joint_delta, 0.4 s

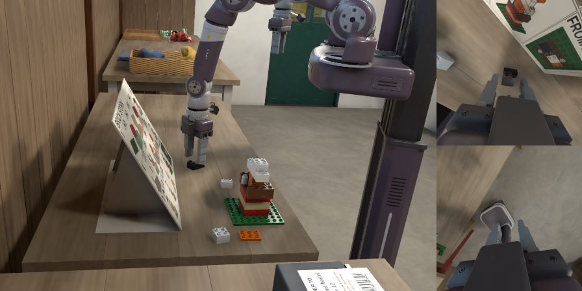R joints 38 -2 34 116 0 31 -18, 285 -362 323, 1 0 -100, -33 -94 0, 37. L joints -5 63 28 76 0 13 63, 456 156 41, 0 0 -100, 84 -53 0, 47. Torso joints 800. Base. Camera 142 1306 525, 19 -92 -35, -97 -23 7

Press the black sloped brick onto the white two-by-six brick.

L501551497460496490502500 B500500500
